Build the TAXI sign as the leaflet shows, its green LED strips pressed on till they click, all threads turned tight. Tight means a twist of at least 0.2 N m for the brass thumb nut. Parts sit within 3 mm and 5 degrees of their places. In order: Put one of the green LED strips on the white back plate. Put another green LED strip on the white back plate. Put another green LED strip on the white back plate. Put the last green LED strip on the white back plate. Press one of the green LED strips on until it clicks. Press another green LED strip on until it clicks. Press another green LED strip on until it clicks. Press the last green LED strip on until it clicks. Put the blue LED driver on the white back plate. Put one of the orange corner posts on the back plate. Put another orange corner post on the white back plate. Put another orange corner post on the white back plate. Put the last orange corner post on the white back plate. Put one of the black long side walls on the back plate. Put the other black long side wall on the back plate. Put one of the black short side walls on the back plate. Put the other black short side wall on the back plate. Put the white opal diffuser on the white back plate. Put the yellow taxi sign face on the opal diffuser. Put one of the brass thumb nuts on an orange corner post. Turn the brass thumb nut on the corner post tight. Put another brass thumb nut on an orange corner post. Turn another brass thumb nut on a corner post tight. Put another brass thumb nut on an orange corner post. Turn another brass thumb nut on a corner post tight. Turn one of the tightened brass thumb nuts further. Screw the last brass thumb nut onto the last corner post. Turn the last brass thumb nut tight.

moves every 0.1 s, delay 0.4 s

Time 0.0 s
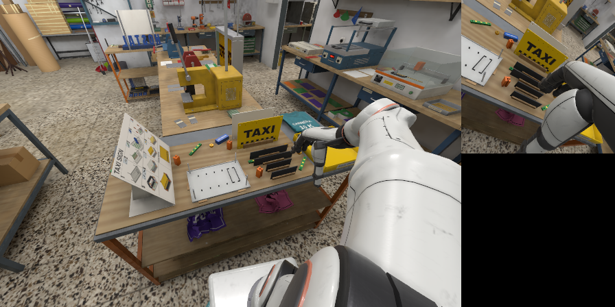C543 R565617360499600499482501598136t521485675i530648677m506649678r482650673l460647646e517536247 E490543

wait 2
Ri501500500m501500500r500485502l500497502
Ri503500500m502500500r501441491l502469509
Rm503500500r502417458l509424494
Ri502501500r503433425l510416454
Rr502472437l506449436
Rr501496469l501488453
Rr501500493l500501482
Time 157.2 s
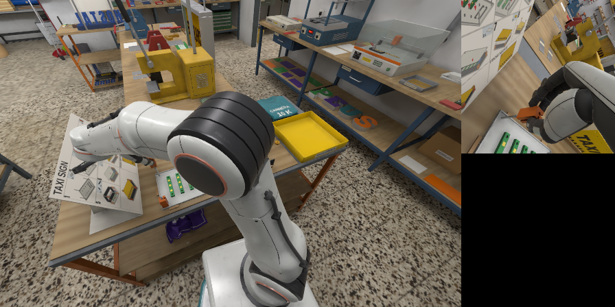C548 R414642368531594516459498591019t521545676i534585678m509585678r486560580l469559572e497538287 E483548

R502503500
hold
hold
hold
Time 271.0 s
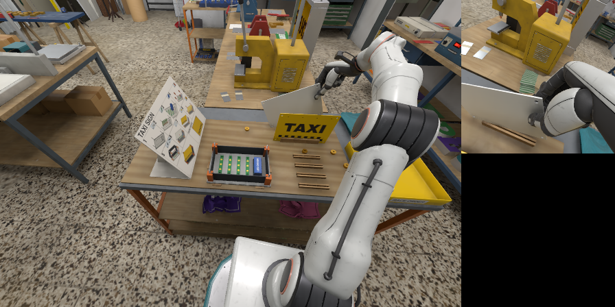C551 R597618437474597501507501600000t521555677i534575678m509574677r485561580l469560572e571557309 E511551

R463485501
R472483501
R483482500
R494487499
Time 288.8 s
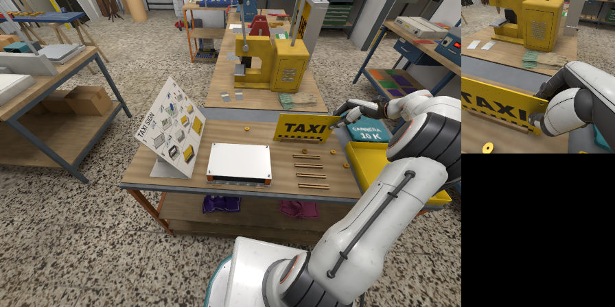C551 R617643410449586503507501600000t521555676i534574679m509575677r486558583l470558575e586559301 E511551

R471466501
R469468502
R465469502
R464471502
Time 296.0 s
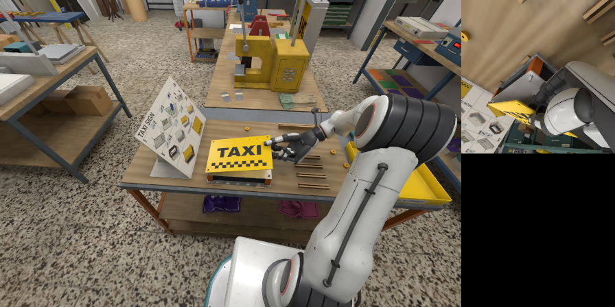C551 R537643376400494493494599489000t521555677i533574678m508575678r485561580l469559573e567551304 E511551

R502499497
R502499498
hold
hold
R501499498
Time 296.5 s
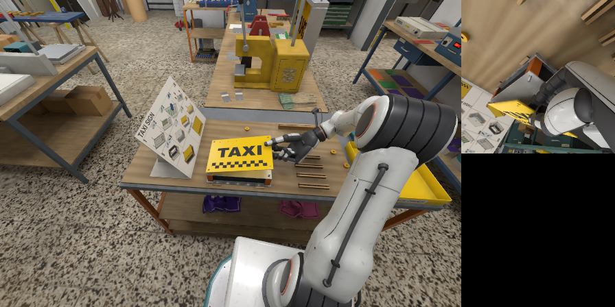C550 R538643376400494493495599489000t521555677i533574678m508575678r485561580l469559573e568551304 E511551

hold
hold
R501499498
R501499496t505527490m500491496
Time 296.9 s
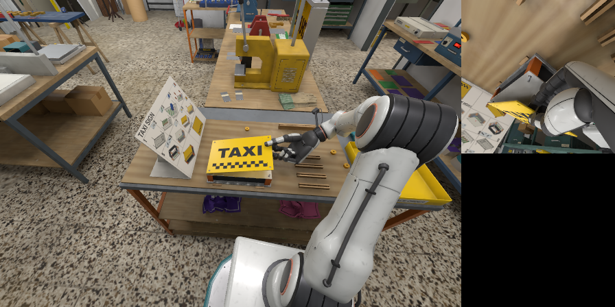C551 R538643376400494493495599489000t521555677i533574678m508575678r485561580l469559573e568551304 E511551

R500499496
R500499496
R500499497500500500500
R500499497
hold
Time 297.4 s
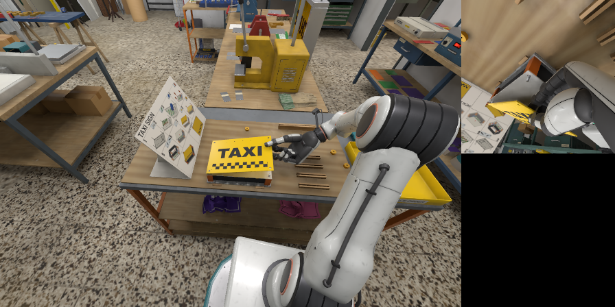C551 R538643375400494493495599490000t521555677i533574678m509575678r485561580l469559573e568551304 E511551

hold
R500496497
R500493497
R501491497
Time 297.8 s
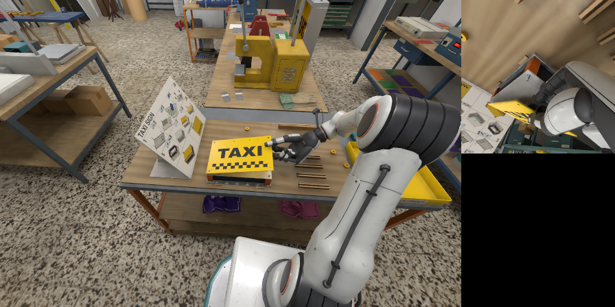C551 R538643375400494494495599490000t522555677i534574678m509575678r485561580l469559573e568550303 E511551

R501491497
R502490497
R502491497
R503494497
hold
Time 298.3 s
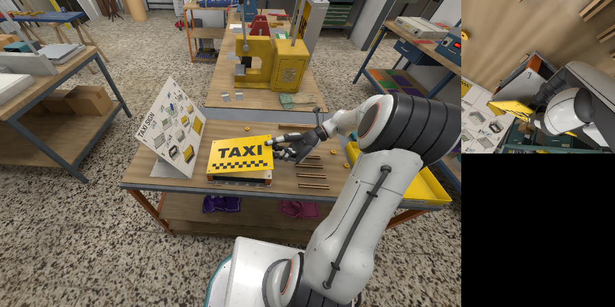C551 R538641375400495494495599490000t522555677i534574678m509576678r485561580l469559573e567549302 E511551

hold
hold
hold
hold
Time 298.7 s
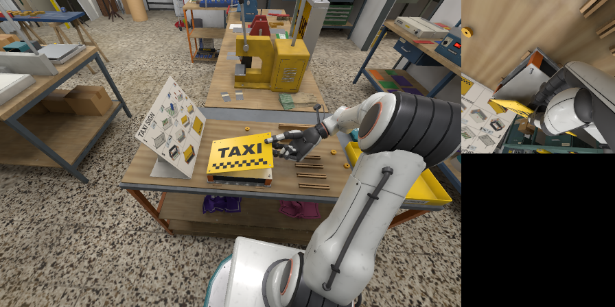C551 R537638375400495494496599490000t522555677i534575679m509576678r485561580l469559573e566548300 E511551

hold
R505500498500500502500
R505501498
R505502498500500503500
R505502498
R505502499
R505501499500500503500
R505502499
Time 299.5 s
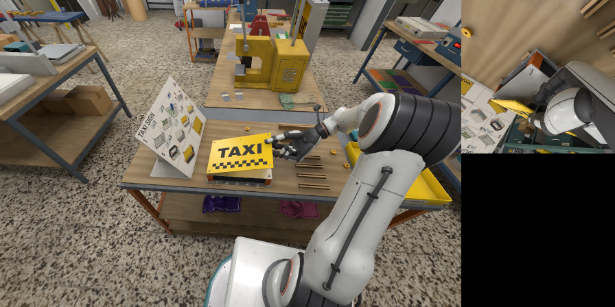C551 R537639375400494493495599490000t522555677i534575679m509576678r485561580l469559573e567548301 E511551

R506502500
R505502500500500502500
R505502499500500503500
R505502499
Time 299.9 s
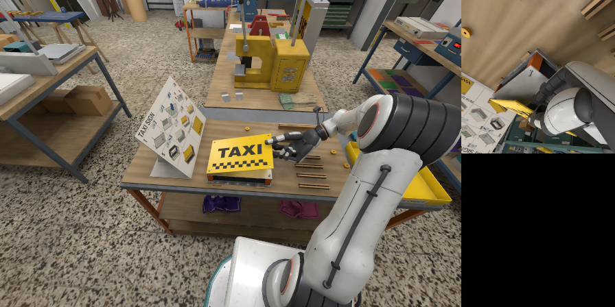C551 R538640375401492493493599490000t522555677i534575679m509577678r485561580l469559573e568550303 E511551

R505501500500501502500
R505501500500501503500
R505502499
R505503499500500502500
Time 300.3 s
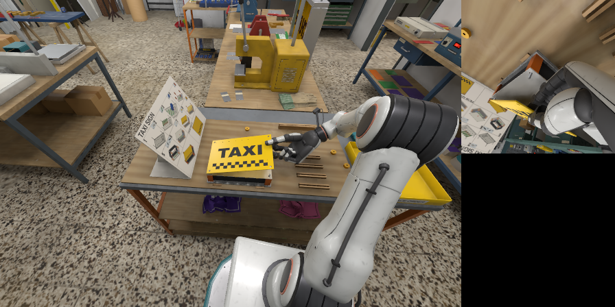C551 R538642376401490493491599489000t522556677i534575679m509576678r485561580l469559573e569551304 E511551

R505502500500500502500
R505502500
R506502500500500502500
R506502500500500503500
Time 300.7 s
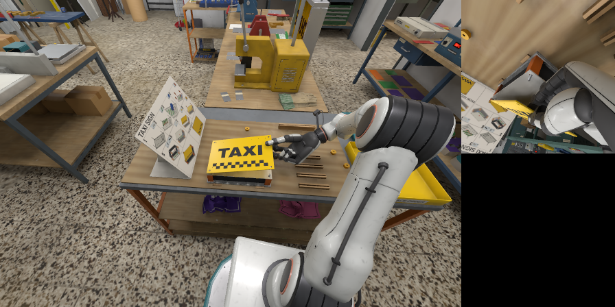C551 R538643376401488493489599489000t522556677i534575679m509576678r485561580l469559573e570553305 E511551

R506502500
Rt504525489m499489494
R505498500
hold
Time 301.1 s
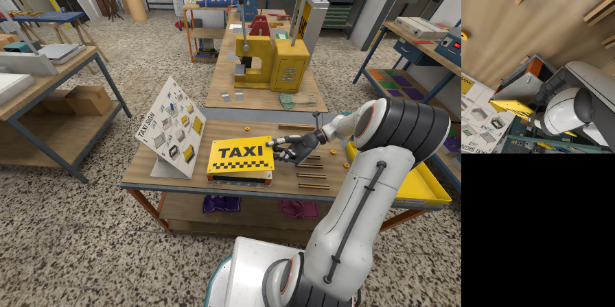C550 R539644376401487493487599489000t522556677i534575679m509577678r485561580l469559573e571554307 E511551

hold
R506498501
R507498502
R508498503
R508498503
Rt503524491m498487494
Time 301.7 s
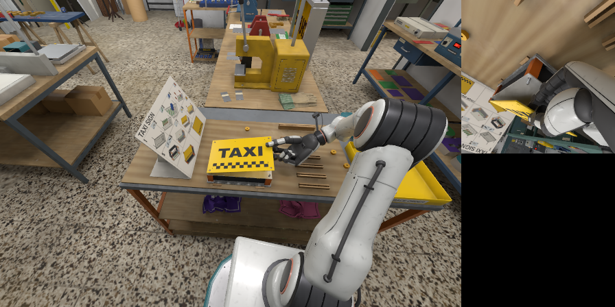C550 R539645376401486493486598489000t522556676i534575679m510576678r485561580l469559573e571555308 E511551

hold
hold
R507498500
R507498499
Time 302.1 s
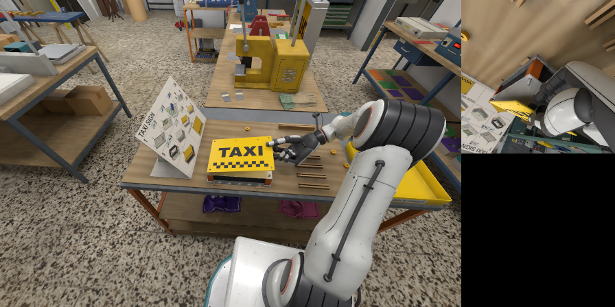C550 R539645377401486493486598489000t521556676i534575679m510577678r485561580l469559573e572556308 E511551

R506498498
R506499498
R505499499
R505498500
hold
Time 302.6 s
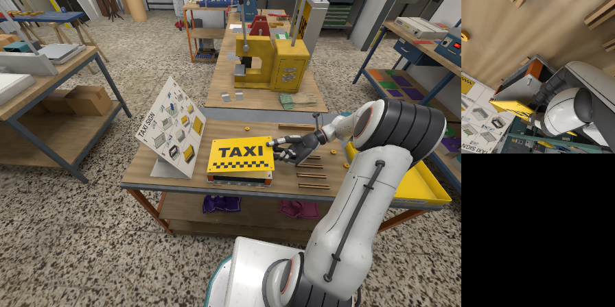C550 R540645377401486493486598489000t521556676i534575679m508577678r485561580l469559573e572556308 E511551

hold
R505495500
R505491500
R505489501
R505489501
